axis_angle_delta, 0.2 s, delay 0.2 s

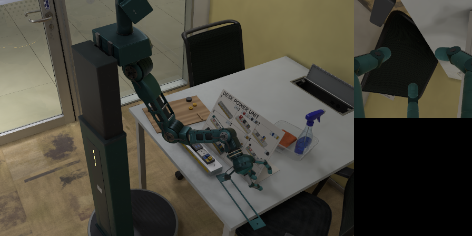R 325 -559 135, 50 -56 -66, 81 58 12, 77, tips 0 -47 153, 40 23 152, -41 23 152. Base. Camera -669 -1160 1323, 51 60 -62, 78 -63 2

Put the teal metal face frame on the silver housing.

position: -3.4 2.3 -2.6; rotation: -0.01 0.88 0.47 37.9; gripper: 7.7; thumb: 0.0 0.0 0.0; index: 0.0 0.0 0.0; middle: 0.0 0.0 0.0
base: 0.0 0.0 0.0
